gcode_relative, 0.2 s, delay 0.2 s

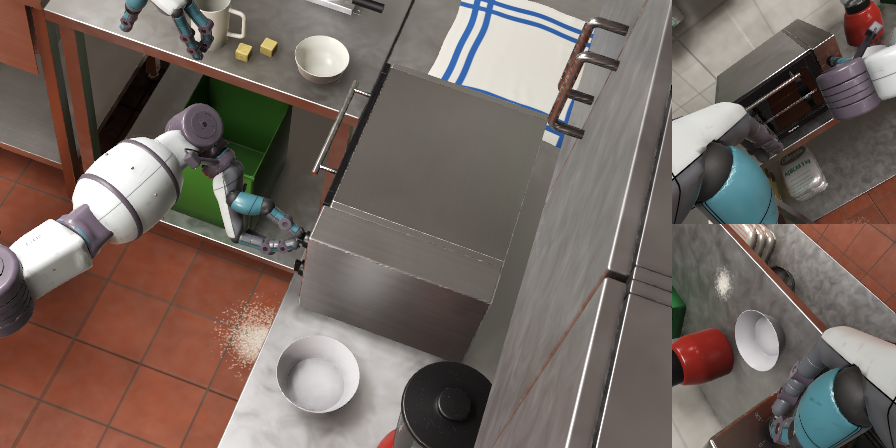R 937 35 1096, 100 -1 0, -1 -46 -89, 1, tips 22 49 152, 29 71 154, 6 71 154. L 590 258 1225, 0 0 -100, -100 0 0, 119, tips 21 14 152, 30 -130 154, 6 -130 154. Camera 1174 -899 2619, -10 54 -84, 94 33 11

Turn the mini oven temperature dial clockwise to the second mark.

T1 G91 G1 X0.1 Y-0.1 Z-1.0 A14.0 B-0.1 C0.0 S0.0
T1 M100 (thumb) -0.4 -3.2 1.3
T1 M100 (index) 1.0 3.3 1.7
T1 M100 (middle) -0.2 2.9 1.7
T2 G91 G1 X0.0 Y-0.1 Z0.0
